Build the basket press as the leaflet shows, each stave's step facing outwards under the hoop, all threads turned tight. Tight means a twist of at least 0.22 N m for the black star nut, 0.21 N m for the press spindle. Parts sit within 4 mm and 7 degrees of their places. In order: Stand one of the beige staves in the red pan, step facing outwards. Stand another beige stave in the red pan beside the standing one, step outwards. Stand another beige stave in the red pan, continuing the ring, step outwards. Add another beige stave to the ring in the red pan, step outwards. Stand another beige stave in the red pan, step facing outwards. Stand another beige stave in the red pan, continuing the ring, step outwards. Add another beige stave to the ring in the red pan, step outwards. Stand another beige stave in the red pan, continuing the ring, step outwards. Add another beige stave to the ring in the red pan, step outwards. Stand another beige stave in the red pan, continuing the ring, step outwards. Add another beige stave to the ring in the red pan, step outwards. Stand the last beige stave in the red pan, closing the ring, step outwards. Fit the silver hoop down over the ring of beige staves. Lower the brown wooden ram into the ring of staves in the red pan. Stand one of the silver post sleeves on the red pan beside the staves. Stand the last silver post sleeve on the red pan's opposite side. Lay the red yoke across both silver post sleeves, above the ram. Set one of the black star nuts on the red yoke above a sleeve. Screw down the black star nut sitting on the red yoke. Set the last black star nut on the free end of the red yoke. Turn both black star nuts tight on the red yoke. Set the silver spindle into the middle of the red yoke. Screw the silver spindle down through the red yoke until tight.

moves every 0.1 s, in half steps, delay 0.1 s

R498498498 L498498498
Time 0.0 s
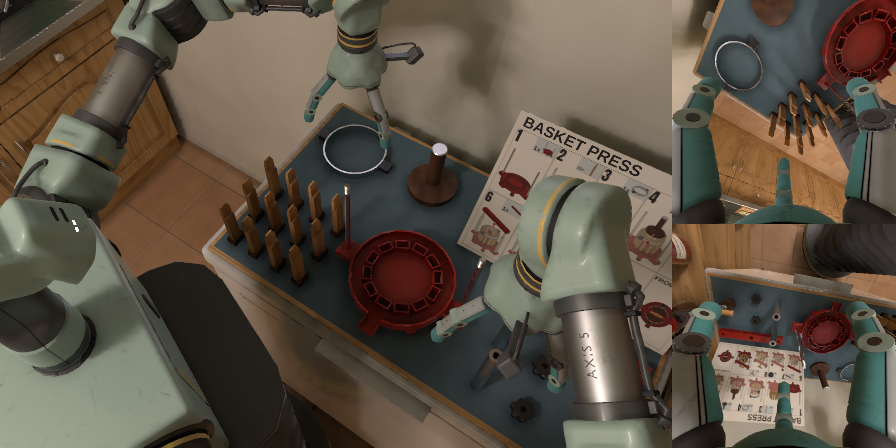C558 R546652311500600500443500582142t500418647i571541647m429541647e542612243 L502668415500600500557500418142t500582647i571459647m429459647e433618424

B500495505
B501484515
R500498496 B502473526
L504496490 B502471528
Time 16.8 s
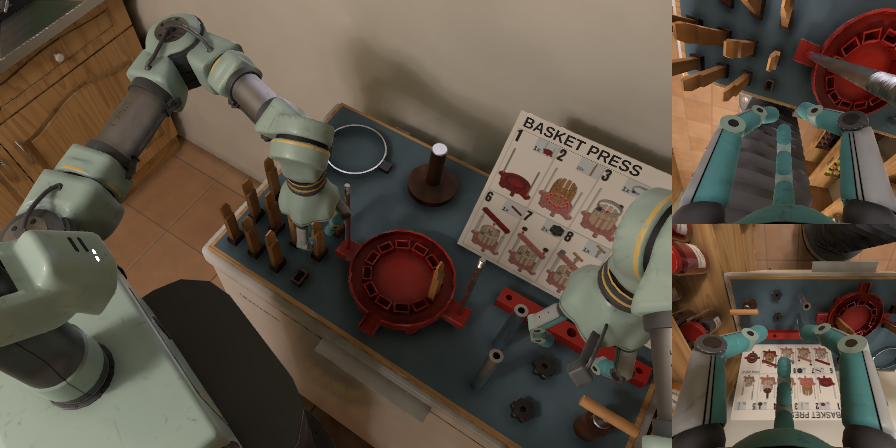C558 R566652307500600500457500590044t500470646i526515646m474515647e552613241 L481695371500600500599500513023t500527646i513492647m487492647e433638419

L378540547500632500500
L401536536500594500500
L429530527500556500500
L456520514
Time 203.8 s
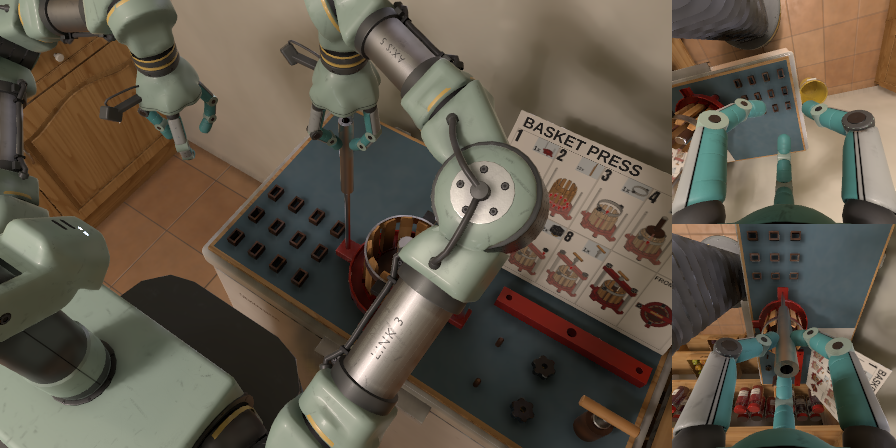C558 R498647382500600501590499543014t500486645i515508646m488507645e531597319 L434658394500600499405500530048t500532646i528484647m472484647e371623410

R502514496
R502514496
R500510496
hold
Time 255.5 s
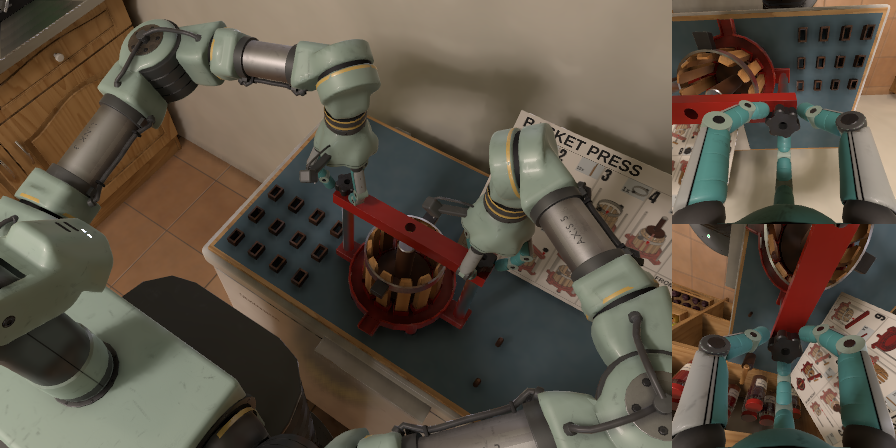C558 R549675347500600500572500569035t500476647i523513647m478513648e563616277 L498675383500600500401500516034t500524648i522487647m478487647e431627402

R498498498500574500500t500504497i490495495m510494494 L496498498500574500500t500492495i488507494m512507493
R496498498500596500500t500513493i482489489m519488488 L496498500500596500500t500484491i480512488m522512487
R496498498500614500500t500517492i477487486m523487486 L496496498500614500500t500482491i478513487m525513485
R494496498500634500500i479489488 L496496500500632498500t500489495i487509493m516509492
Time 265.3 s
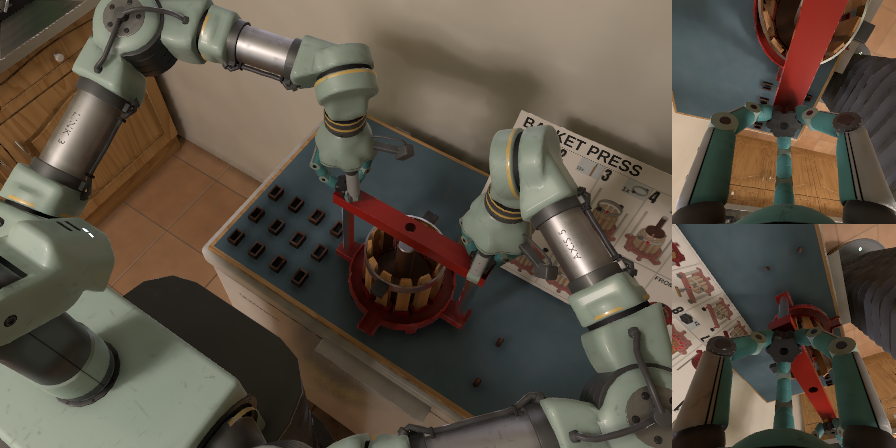C558 R549676347500600500401500511026t500479646i518511646m481510646e567631280 L498676382500600500511500401026t500521646i519490646m482490646e428611397

R496496498500666500500 L496496498502666500500
R496496498500666500500 L496496498502660500500
R496496498500666500500 L496496498500618500500
R496496498500658500500 L494496498500570500500t500483492i479513488m520512488
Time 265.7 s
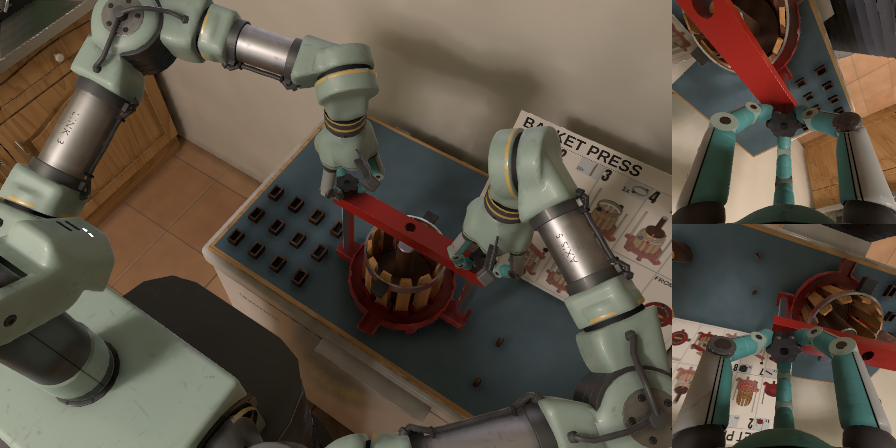C558 R549676347500600500455500589026t500479646i518511646m482511646e567636281 L498676382500600500426500432026t500521646i519490646m482490646e428610397

R496496498500616500500 Lt500487494i484511491m516509491
R496496498500570500500
Lt500485493i481513489m518511490
Lt500483492i478514487m521513488
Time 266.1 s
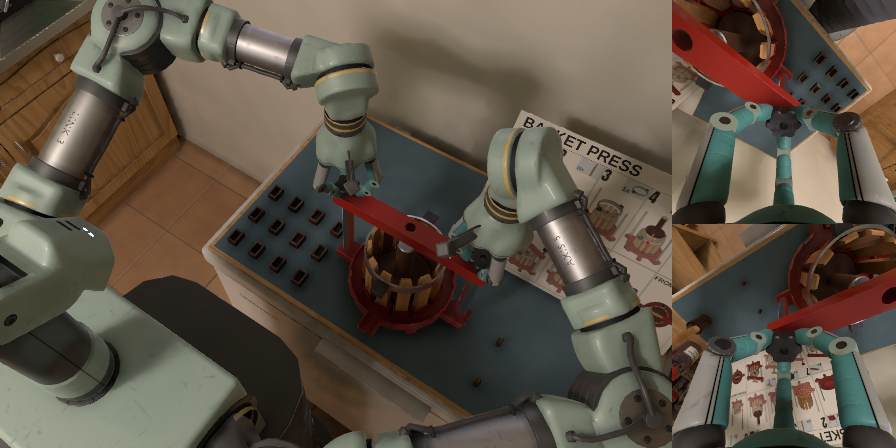C558 R549676347500600500502500600026t500479646i518511646m482511646e568639282 L498676382500600500418500443027t500521646i519489646m482489646e428610397

Lt500481490i476515484m523515485
hold
Rt500515492i480489489m519488489 Lt500486493i481512489m518511490
R496494498500498500500t500505498i493496497m507496497 L496494500t500495498i493504497m506504497
R496494496500492500500t500499500i501500500m499500500 L496494500500494500500t500501500i501500500m499500500
R496494496500474500500t500498500i502501500m499501500 L496494498500474500500t500502500i502499500m498499500
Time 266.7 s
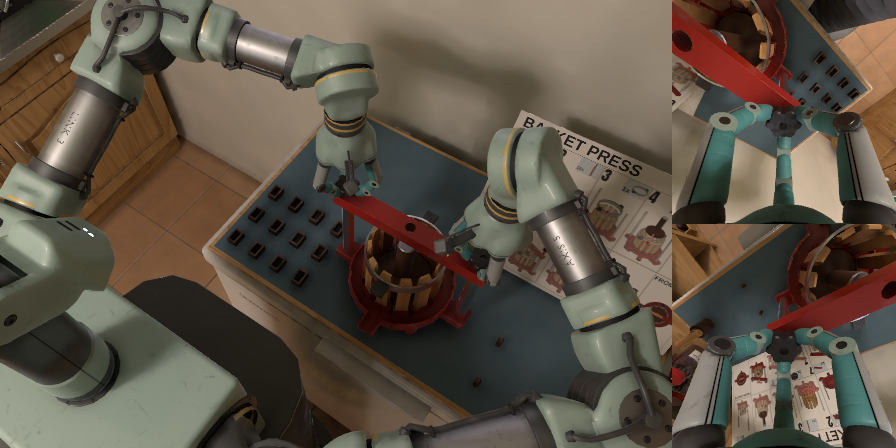C558 R549676347500600500504500600028t500479646i519511647m481511646e568639282 L498676382500600500418500443028t500521646i520489646m481489646e428610397

R496496498500452500500t500497500i502501500m498501500 L496496498500450500500t500503500i502499500m498499500
R496496498500416498500t500496500i503501500m497502500 L496496498500414500500t500504500i503498500m497498500e506512504
R496498498500384500500t500492500i507503499m494504499 L496498498500384500500t500507500i505496500m493497500
R496498500500360500500t500494500i507503499m494505499 L496498500500362500500t500508501i505495500m493497500
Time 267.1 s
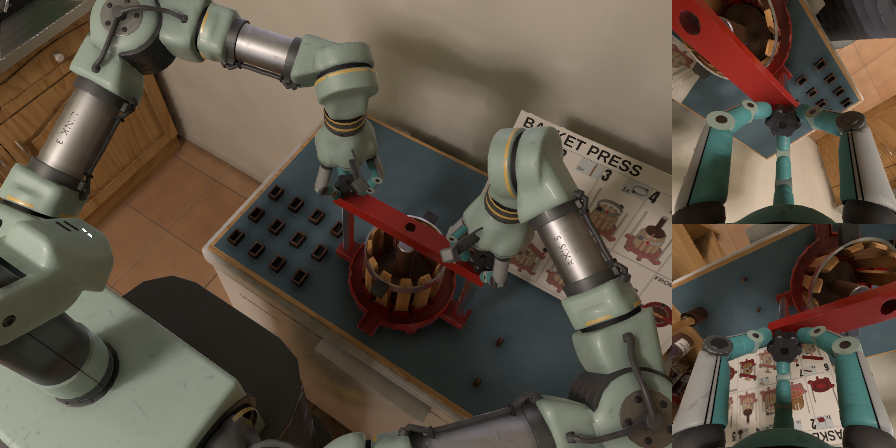C558 R549676347500600500484500599035t500475646i522514647m477512647e567637282 L498676382500600500432500427035t500525646i523488646m479486646e429610397

R496498500500350500500 L496498500500350500500t500504501i504496500
R496496500500346500500i502500500m498502500 L496498500500346500500i501499500m498500500
R496496498500344500500i500499500m501500500 L496498500500344500500m500501500
R496496498500344500500m501499501 L496498498500344500500i499501500
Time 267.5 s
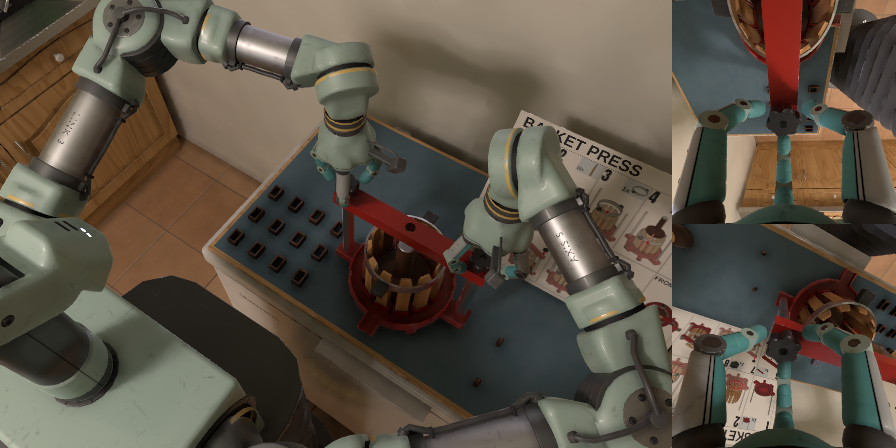C558 R549676347500600500415500552048t500469646i528516646m472517646e567632280 L498676383500600500510500401048t500531647i528484647m472484646e429612398

R498496498500344500500 L496498498500344498500
R498498500500344500500 L498498498500344498500
R498496500500344500500 L496498498500344500500
R496498500500344500500 L496498498500344500500
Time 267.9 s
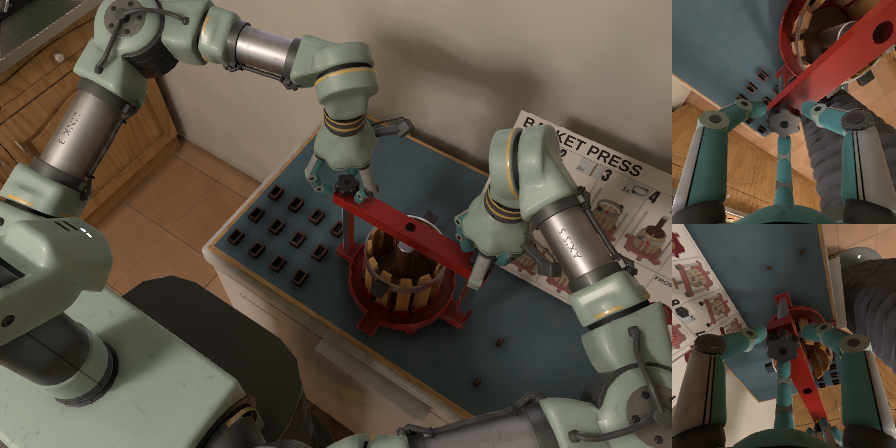C558 R549676347500600500404500473047t500469646i528515646m473516647e566628280 L498676382500600500580500440047t500531647i527484646m473485646e429613398

R496496498500344500500 L496498498500344500500
R496496498500344500500 L496498498500344500500e506522506
R496496498502344500500 L496498500500344500500
R496496498502344500500 L498498500500344500500
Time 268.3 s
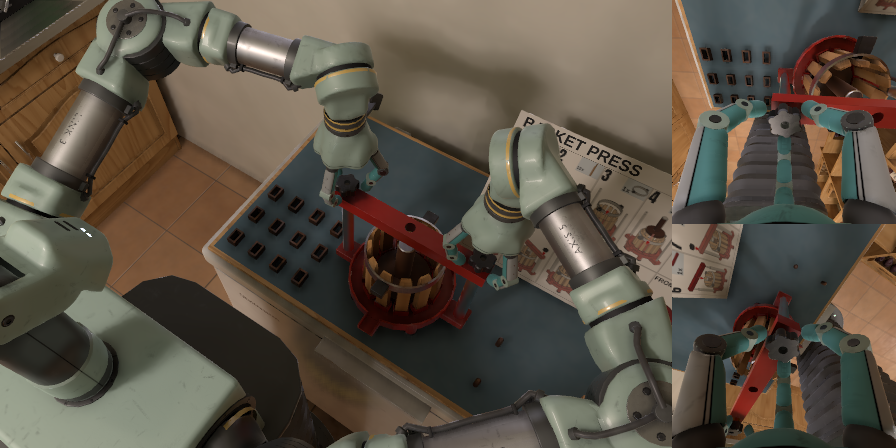C558 R549676347500600500446500416047t500469646i528515646m473516647e566626279 L498676382500600500600500508047t500531647i527484646m473485646e429614399

R496498500500344500500 L498496500500344500500
R498496500500344500500 L498496498500344500500
R496498500500344500500 L496496498500344500500
R498496498500344500500 L496498498500344500500
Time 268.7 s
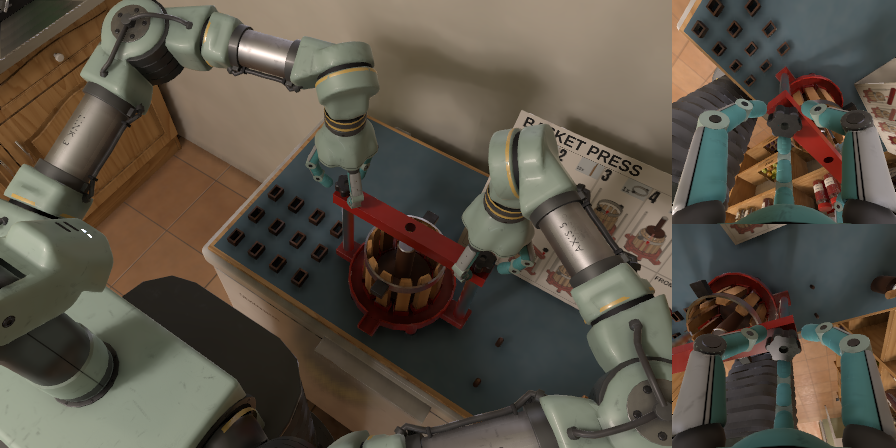C558 R549676347500600500526500403047t500469646i528515646m473516647e565623278 L498676383500600500562500579047t500531647i527484646m473485646e429617400

R496496498500344500500 L496498498500344500500
R496498498500344500500 L496498500500344500500
R496496500500344500500 L496498500500344500500
R496498498500344500500 L496498500500342500500
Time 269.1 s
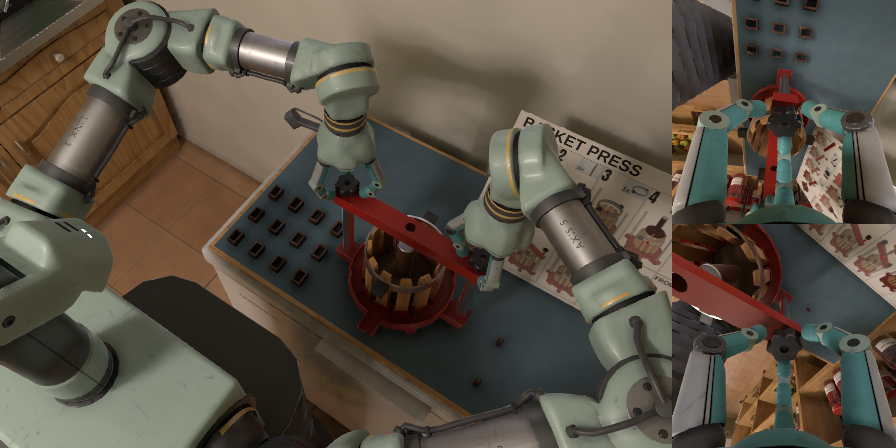C558 R549676347500600500588500453047t500469646i528515646m473516647e564620278 L498676382500600500484500599047t500531647i527484646m473485646e429619400

R496496500500344500500 L496498498500342498500
R496498498500344500500 L496498498500342500500
R496498500500352500500 L496498498500352500500
R498496500500390500500 L496498498500390500500
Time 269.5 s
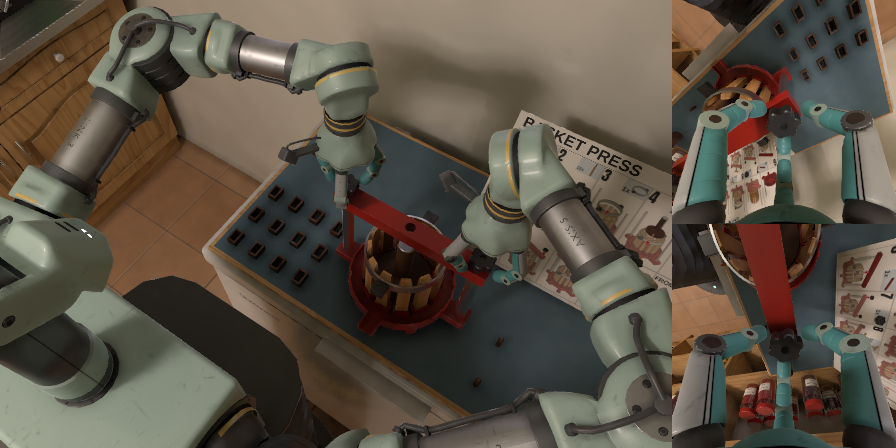C558 R549676347500600500590500543047t500469646i528515646m473516647e563617278 L498676382500600500411500546047t500531647i527484646m473485646e430623401

R498496500500434500500
hold
R496498498 L498498500500490500500
hold
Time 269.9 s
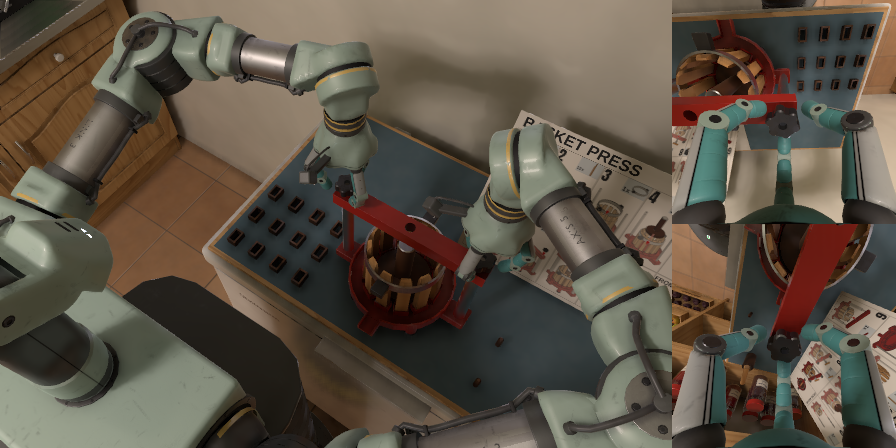C558 R549676347500600500568500573047t500469646i528515646m473516647e563617278 L498676382500600500401500510047t500531647i527484646m473485646e430624402

hold
R498496498500516500500t500503501i497499501m504498500 L496498500500514500500t500495500i497502500m503501500
R498496498500532500500t500511501i490495501m511494500 L496498498500532500500t500488500i490506500m510505500
R498498500500556500500t500511500i490495500 L496498498500556498500i490506500m510505500
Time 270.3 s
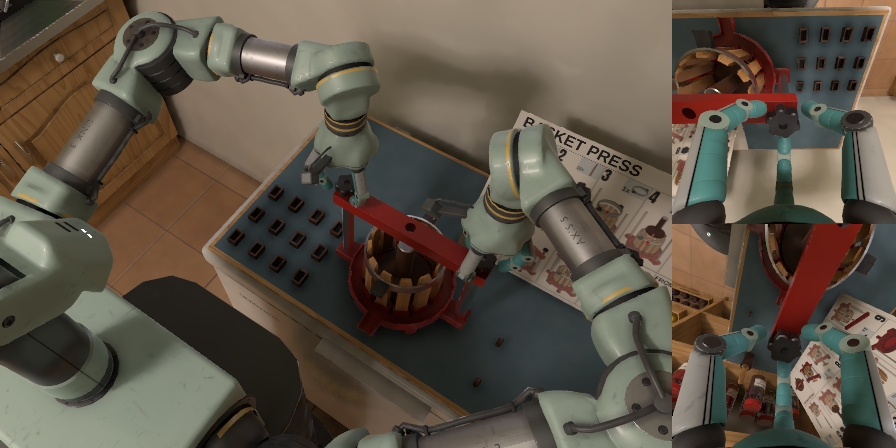C558 R549676347500600500569500573045t500470646i527515646m473515647e563617278 L498676383500600500401500510045t500530647i526485646m473485646e430624402

R496498500500574500500t500504498i495497498m505497498 L496496498500576498500t500494500i496502500m504502500
R496498500500596500500t500507495i487494493m511493493 L496498498500596500500t500495497i494503497m506503497
R496498498500614500500t500514493i480490489m519489489 L498498498502614500500t500488493i485508491m517508491
R496496498500634500500t500512495i484491492m517489491 L498498498502632500500t500483491i479514487m522512487
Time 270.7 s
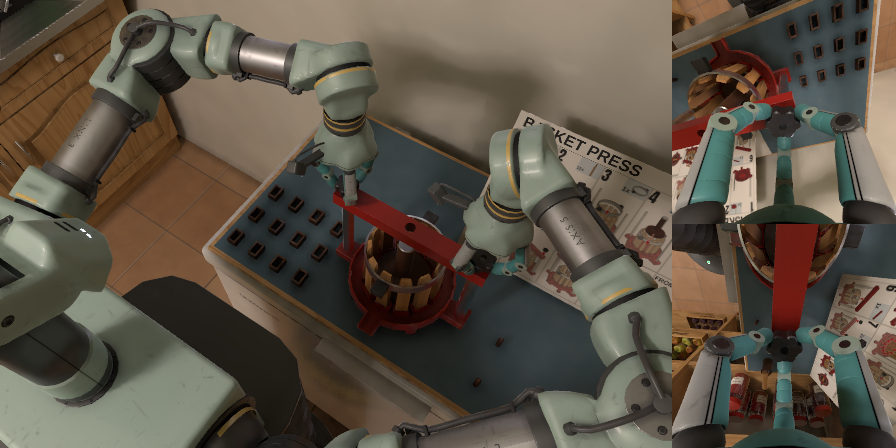C558 R549676347500600500589500545030t500478646i520511646m481512646e564618278 L498676382500600500410500544031t500522647i520487647m479488647e430622401

R496494498500648498500i485492493m516489491 L496496500500648500500t500486494i484511491m516509492e500490496
R496494498500658498500m515489491 L496494498500658500500t500487494
R496494498500664498500 L496494498500664500500
R496494498500666500500 L496494498500666500500
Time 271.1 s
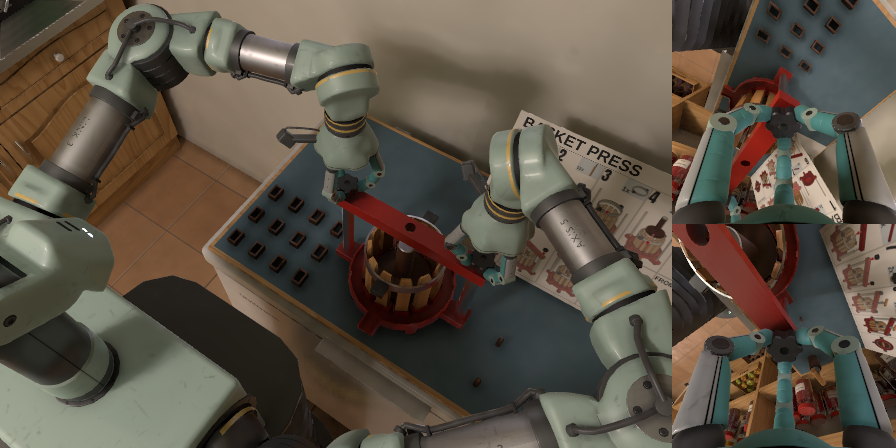C558 R549676347500600500593500463027t500478645i519510645m482511646e564621278 L498676383500600500473500596027t500521646i518488646m481489645e429619400

R496494498500668500500 L496494498500668500500
R496494498500668500500 L496494498500668500500i486512492
R496494498500668498500 L496494498500668500500t500486493i484513490m517509491
R496496498500666498500i485494493 L494494498500666500500t500485493i483513490m519510490
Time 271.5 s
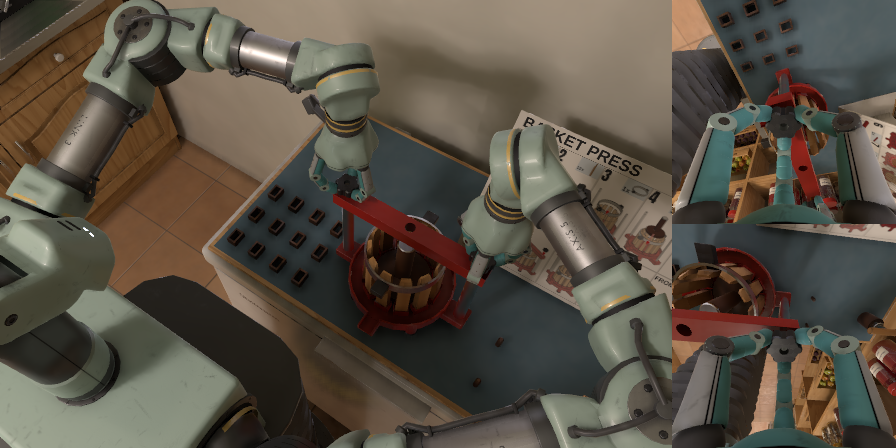C558 R549676347500600500541500409027t500478645i519510645m482511646e565623278 L498676383500600500548500588027t500521646i518488646m481489645e429617400

R496496498500666498500m515489491 L494494498502666500500t500482491i481515487m521511488
R496494496500666500500t500514493i483492491m517487489 L494496498500666500500t500481490i479516486m523512486
R496494496500668500500t500513494i484492492m516488490 L494494498500666500500m523512487
R496494498500668500500e502516510 L494494500500668500500
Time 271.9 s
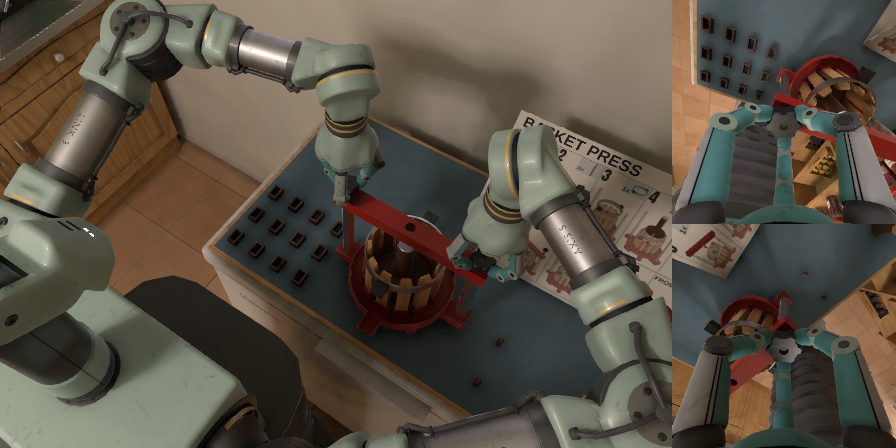C558 R549677347500600500446500416027t500478645i518510645m481510646e566627279 L498677382500600500600500508026t500521646i518489645m481490645e429614398

R496494498500668500500t500515493i483491490m519488488 L494494500500668500500m522512487
R496494498500668500500t500514494i485492492m518488490 L494494500502668500500
R496494498500666500500t500515493i483490491m520487488 L494494500502666500500
R496494498500666500500t500513494i485491492m518488490 L494494500502666500500
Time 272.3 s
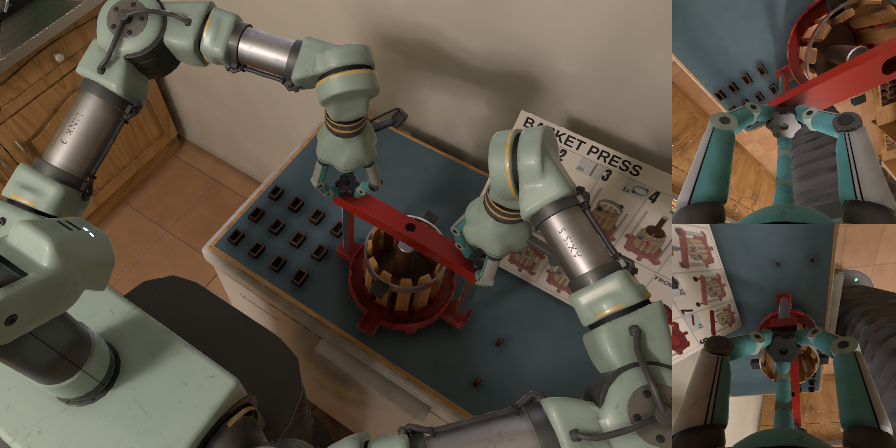C558 R549677347500600500401500488027t500478645i518511645m481510646e567630280 L498677382500600500569500428026t500521646i519490645m482490645e429612398

R496496498500666500500t500515493i484490491m520487488 L496494500500666500500
R496494498500668500500t500517492i481489489m522485486 L496494500500668500500
R496494498500668500500i480488488m523485485 L496494500500668500500
R496494498500668500500 L496494500502668500500
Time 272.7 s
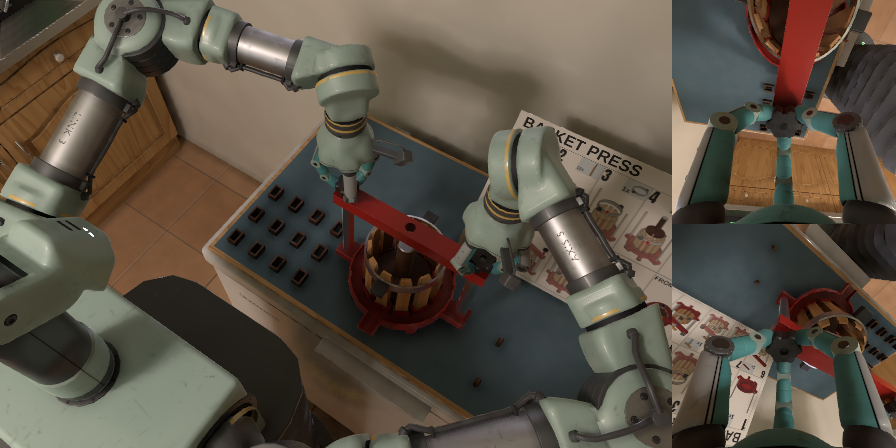C558 R549677347500600500420500561027t500479645i518511645m481510646e567633281 L498677382500600500500500400026t500521646i519490645m482490645e429611397

R496494498500658500500 L496494500502658500500
R496494496500618500500t500515493i482489490m520486487 L496494500500618500500
R496494496500570500500t500513494i485491492m518487489 L496494500500570500500m520513487
Rt500512495i486491493m516487490
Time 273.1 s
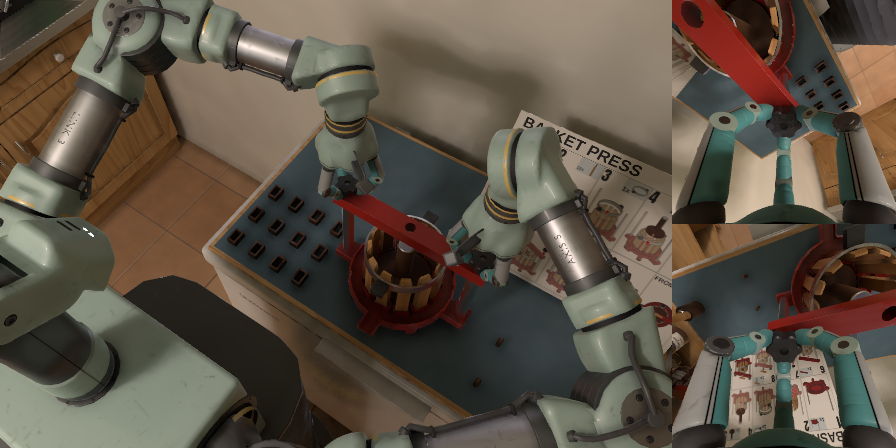C558 R549677347500600500491500600027t500479645i518511645m481511646e567637282 L498677382500600500426500432026t500521646i519490645m482489645e429610397

Rt500514494i483490491m519486488
Rt500516492i480488488m521484486
Rt500517491i479487487m522483484
Rt500513494i484490491m517487489 Lt500485493i483511490m515510491
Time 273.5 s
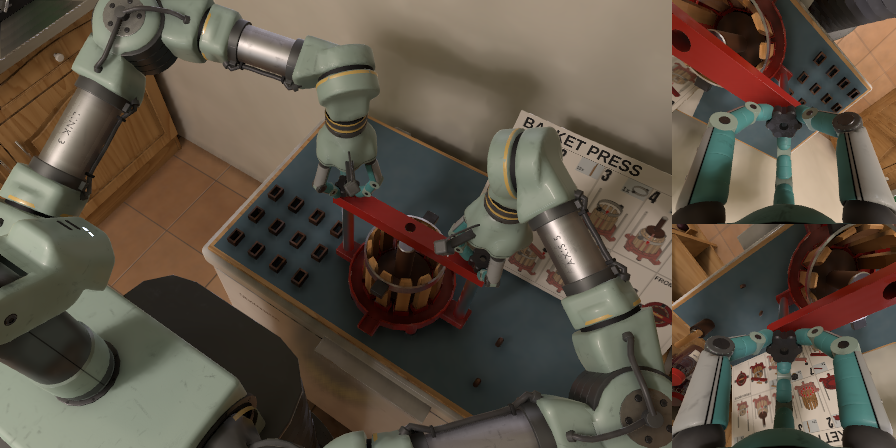C558 R549677347500600500505500600027t500479645i519511645m481511646e568638282 L498677382500600500418500443026t500521646i519490645m482490645e429610397

R496494498500498500500t500504498i494497497m506495497 Lt500495498i494504497m505504497
R496494498500492500500t500499500i501500500m499500500 L494494498502492498500t500501500i501500500m499500500
R496494498500474500500t500498500i502501500m498501500 L494494498500474498500t500502500i501499500m498499500
R496494498500450498500t500497500i503501500m498501500 L494494498500450500500t500503500i502499500m497499500
R496496498500414498500t500496500i504501500m497502500 L496496498500414500500t500503500i503498500m497499500
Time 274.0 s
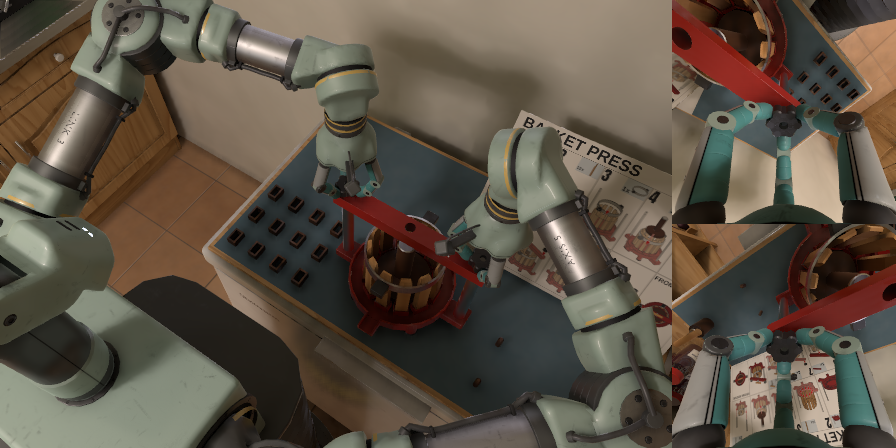C558 R549676347500600500501500600031t500477645i520512646m479512646e568638282 L498676383500600500420500440031t500524646i521489646m481488645e428610397

R496496498500382500500t500493501i506502500m494504500 L496498498500384500500t500506500i505496500m494497500
R496498498500360500500t500494501i506502500m494504500 L496498500500362500500i505495500m493497501
R496498498500350500500i505502501m495504500 L496498500500350498500t500504500i503496500m493497501e504518506
R496498498500346500500i502501500m499501500 L496498500500346498500i501498500m498499501
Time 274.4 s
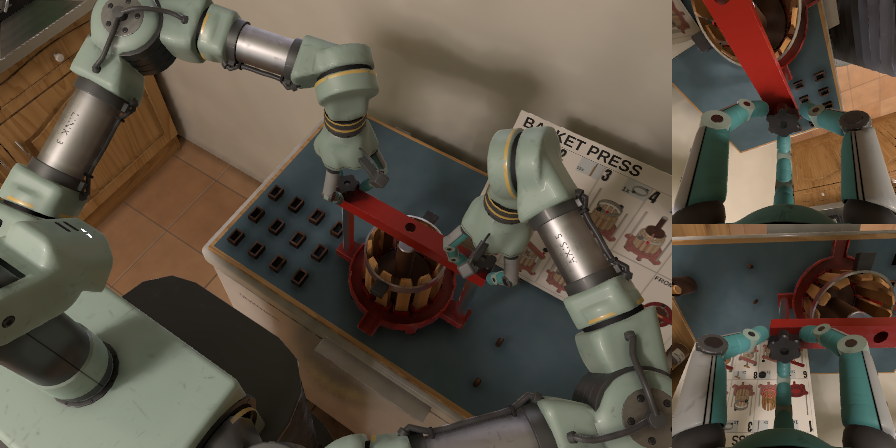C558 R549676347500600500451500587044t500470646i526515646m473515646e567635281 L498676382500600500460500408043t500529646i526486646m475485646e429610397

R496496500500346500500 L496498498500344498500
R496496500500344500500i499500500 L496498498500344498500i499501500
R496496500500344500500 L496498498498344500500
R496496498500344500500 L496498498498344500500
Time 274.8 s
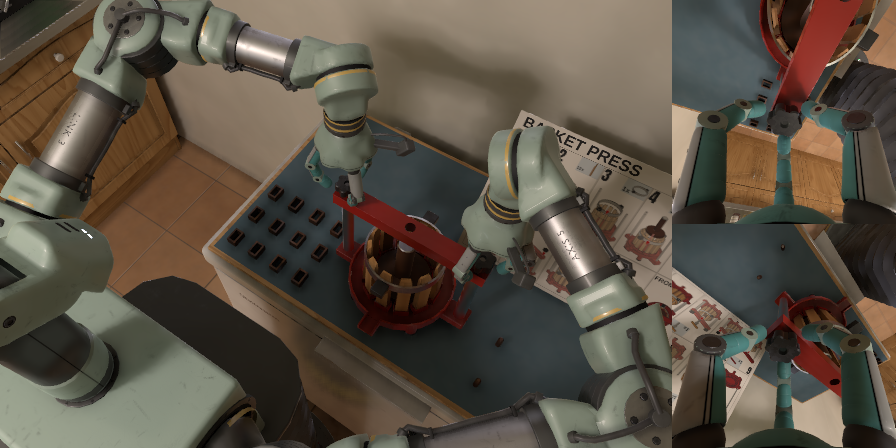C558 R549676347500600500403500524048t500469646i528516646m472516646e567631280 L498676383500600501540500408047t500531646i527484646m472484647e429612398

R498498498500344500500 L498498500500344500500
R498496498500344500500 L498498500500344500500
R498496500500344500500 L498498498500344498500
R496496500500344500500 L496498498500344498500
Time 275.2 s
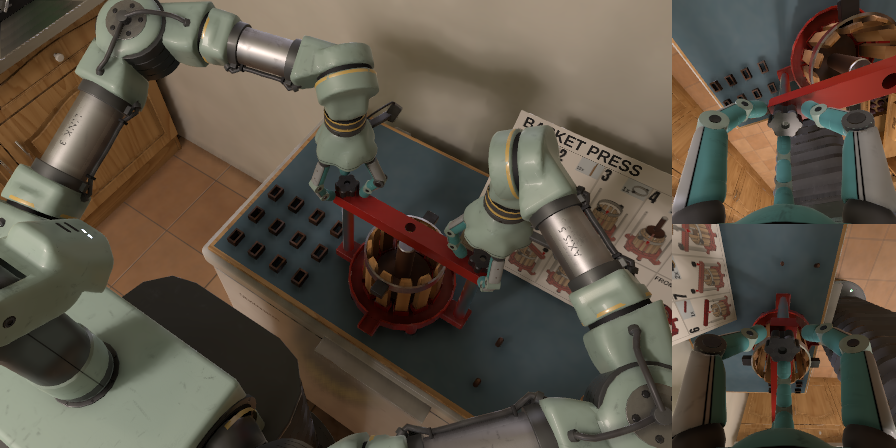C558 R549676347500600500417500445047t500469646i527516646m472516646e566627279 L498676383500600500594500467047t500531646i527485646m473484647e429613398

R496498500500344500500 L496498498500344498500
R496498498500344500500 L496498498500344500500
R496496498500344500500 L496498498500344500500
R496496498500344500500 L496496498500344500500
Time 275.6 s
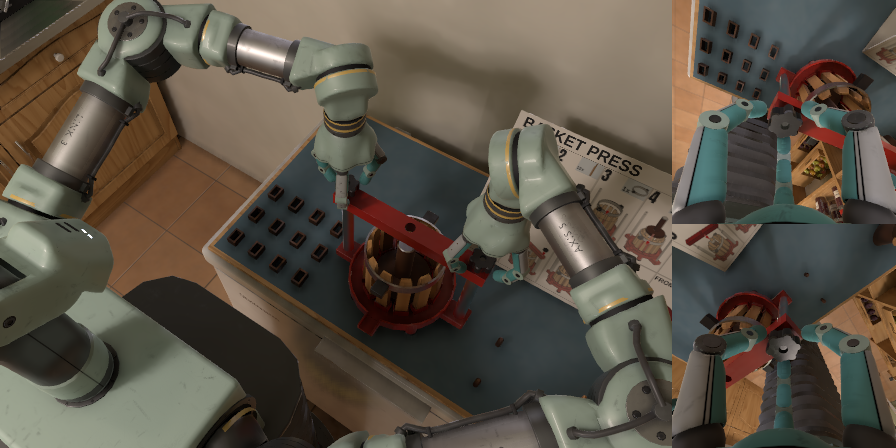C558 R549676347500600500495500400047t500469646i527516646m472516646e565623279 L498676383500600500583500556047t500531646i527485646m473484647e429615399

R496496498500344500500 L496498500500344500500
R498496500500344500500 L496498500500342498500e506524508
R496498498500344500500 L496498500500342498500
R498496500500344500500 L498496498500344498500
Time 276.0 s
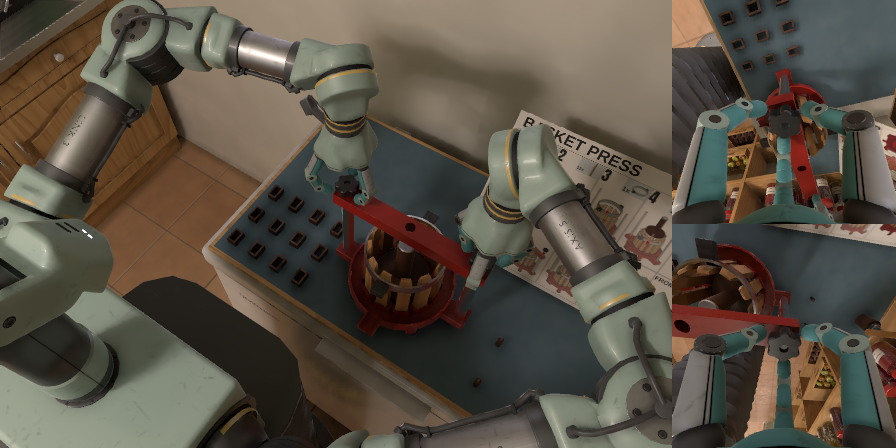C558 R549676347500600500562500422047t500469646i527516646m472516646e564621278 L498676383500600500525500597047t500531646i527485646m473484647e429617400

R496498498500344500500 L496498498498344500500
R496498500500344500500 L496498498500344500500
R496498498500344500500 L496498498500344500500
R496496500500344502500 L498498500500344498500
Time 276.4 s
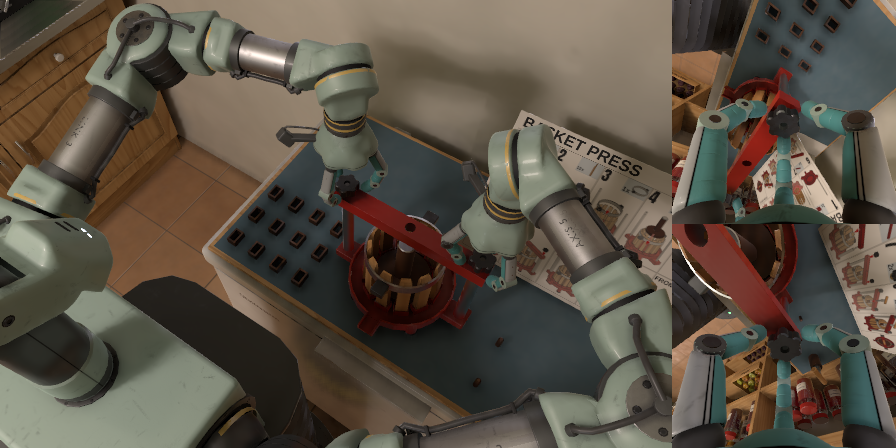C558 R549676347501600500600499503047t500469646i527516646m472516646e564618278 L498676383500600500437500578047t500531646i527485646m473484647e430621401

R498496498500350500500 L498496500500352498500
R498496500500390500500 L496498500500390498500
R496498498500434500500 L496498500500434500500
R496498500
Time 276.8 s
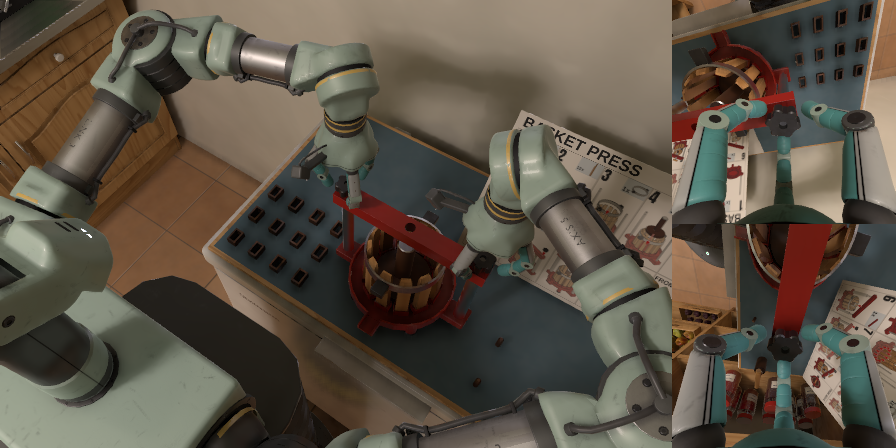C558 R549676347500600500576500564047t500469646i527516646m472516646e563617277 L498676383500600501402500522047t500531646i527485646m473484647e430623402

hold
hold
hold
R496496498500516500500t500504500i497498500m503498500 L496498498500516500500t500497500i497501500m504502500
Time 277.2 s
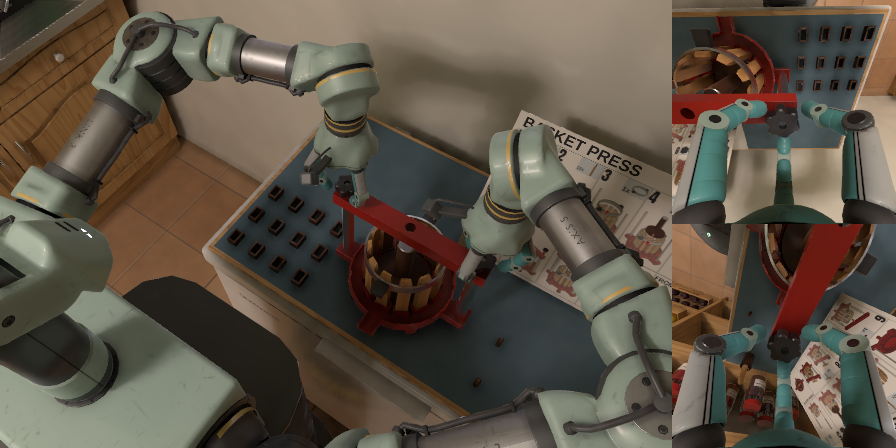C558 R549676347500600500568500574047t500469646i527516646m472516646e563617278 L498676383500600500400500509047t500531646i527485646m473484647e430624402

R496496498500534500500i496498500m504498500 L496498498500532498500t500496500i496502500m504503500
R498496498500556500500t500504500i496498500 L496498498500556500500t500496500m504503500
R498498498500574498500t500504500i496498500m504498500 L496498498500574500500t500496500i497502500m504503500
R498498498500594498500t500504500i496498500m504498500 L496498498500596500500t500496500i497502500m505502500
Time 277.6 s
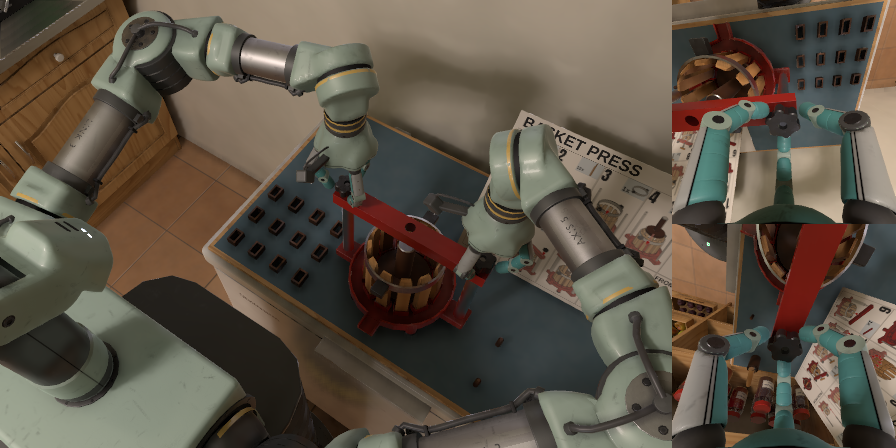C558 R549676347500600500580500560039t500473646i524514646m476514646e563617277 L498676383500600500404500527038t500527646i523486646m476487647e430623401

R496498498500612500500t500504500i496498500m504498500 L498498498500612500500t500496501i497502501m505502500
R496498498500628500500t500504500i499499500m504498500 L498498498500628500500t500496501i497502501m505503500
R496498500500640500500t500501500m500499500 L496498498500640500500t500499500i499501500m502501499
R498498500500646500500t500507497i488494495m510494496 L496498498500648500500t500492496i489507494m512506494
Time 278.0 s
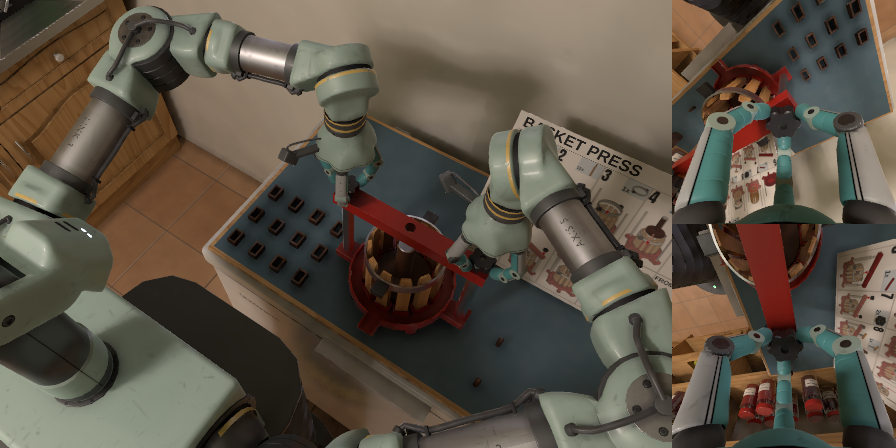C558 R549676347500600500599500515033t500477647i522512647m479513647e564618278 L498676383500600500428500570032t500523647i521487647m479489647e430621401

R498498500500650500500t500514494i480490490m517489491 L496498498500652500500t500484491i480512488m522511487
R498498498500652500500t500514493i480490490m518489490 L496498500500652500500t500479489i475515484m528515483
R496496498500652498500t500515493i481490490 L496496498500652500500t500483492i480512489m524513486
R496496496500652498500t500514494i484490492m515492492 L496494498502652500500t500488494i485509492m519511490
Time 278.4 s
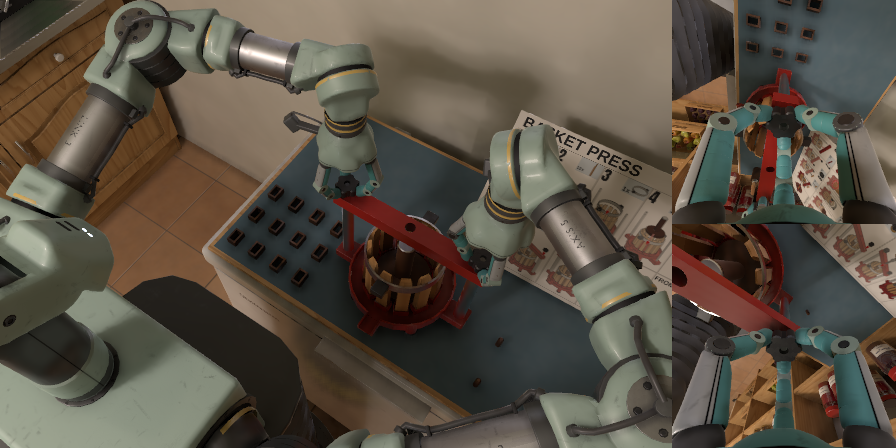C558 R549677347500600500574500433027t500478646i519511646m482510645e565622278 L498677383500600500509500600027t500521645i518489645m481489646e429617400

R496496498500650498500t500515493i482490490m516491491 L496494498502652500500t500487494i484510491m520511489
R496496496500650500500t500514494i484490492m515492493 L496496498502652500500t500485493i481511490m522513488
R496496498500652500500t500516493i481489490m517491491 L496496498500654500500t500482491i479512487m525514485
R496496498500652500500t500518492i479487488m520489489 L494496500500654500500t500484492i480511489m523513487
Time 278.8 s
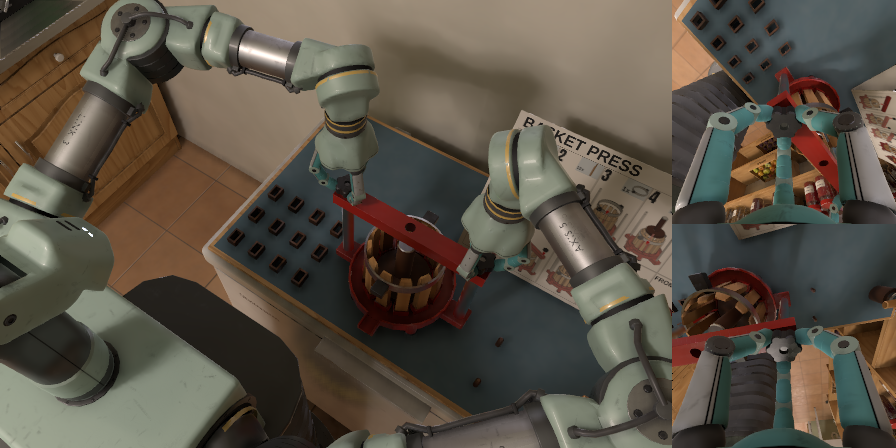C558 R549677347500600500514500401027t500478646i519511646m482510645e565624278 L498677382500600500571500570027t500521645i518489645m481489646e429615399

R496496498500652500500t500520490i477486486m522488487 L494496500500654500500t500486494i484509492m519511490
R496496496500652500500 L494496500500652500500t500484493i481510490m522512488
R496496496500652498500t500518491i480487488m520489489 L494496498502652500500t500482491i479512488m524514485
R496496496498652500500t500520490i478486486m522488487 L496496498502652500500t500481490i478512487m526514484
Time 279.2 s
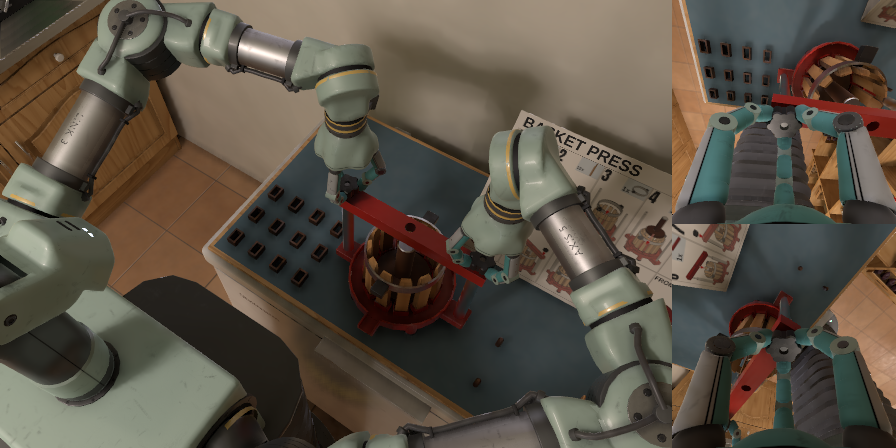C558 R549677347500600500431500427027t500479646i518510645m481510645e566628279 L498677382500600500599500487027t500522646i518490645m481490646e429613398

R496496498498650500500 L496496498500652500500
R496496496500650500500i478485486 L496496498500652500500
R496496496500646500500 L496496500500648500500
R496496496500628500500e500512510 L494494500500628500500
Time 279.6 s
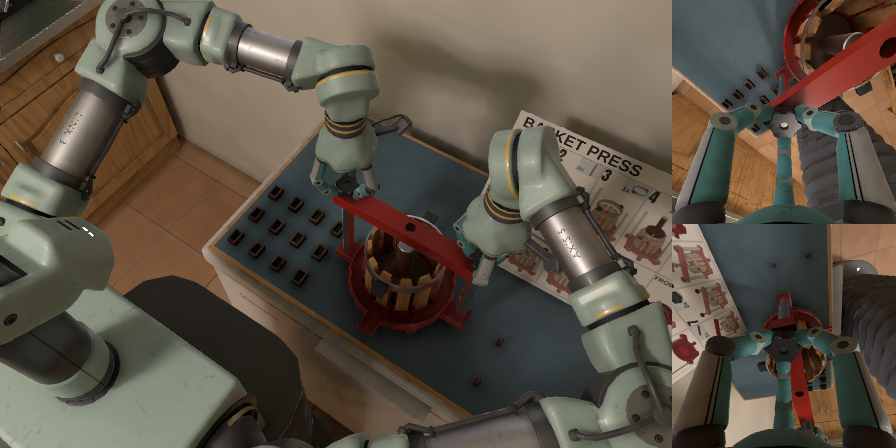C558 R549677347500600500400500498027t500479646i518511645m481510645e567631280 L498677382500600500559500419026t500521645i518490645m482490646e429612397

R496496496500604500500 L494494500502606500500
R496496496498584500500 L494494500502586500500
R496496496498574500500 L494496498500576500500
R496496496498570500500 L494496500500570500500i477511487m524515485
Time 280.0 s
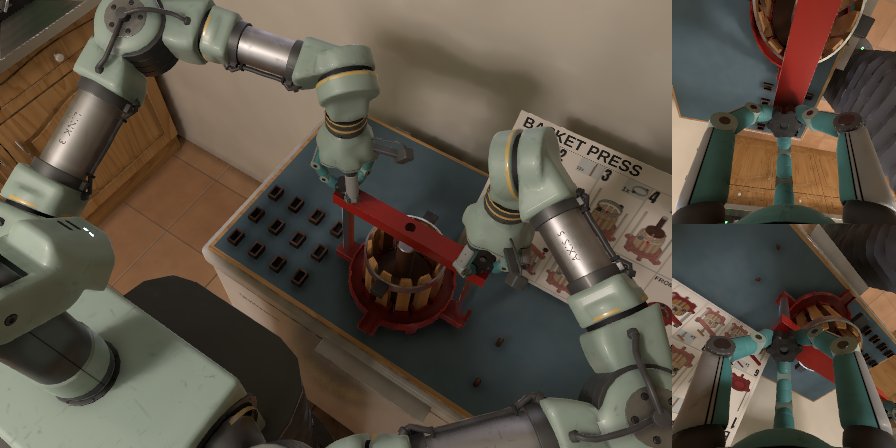C558 R549677347500600500412500548026t500479646i518511645m482511645e567632280 L498677382500600500511500401026t500521645i518490645m482490646e429611397

R494496496500570500500 L494494500500568500500
R494496496500570498500i479484486 L494494500500568500500
R494496496500570498500 L494494498500568500500
R494496496500568500500 L494496500500570500500
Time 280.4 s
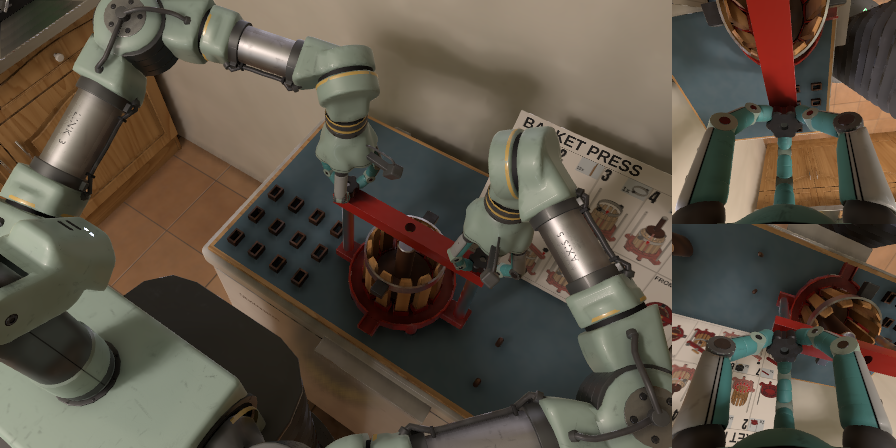C558 R549677347500600500436500577026t500479645i519511646m482511645e567634281 L498677382500600500474500403026t500521645i518489645m481490646e429611397

R494496496500568500500 L494496500500570498500
R494496496500568500500 L494496500500570498500
R494496496500566500500 L494496500500568500500
R494496496498556500500i476485485m520484487 L494496500500556500500i480513487m526513484
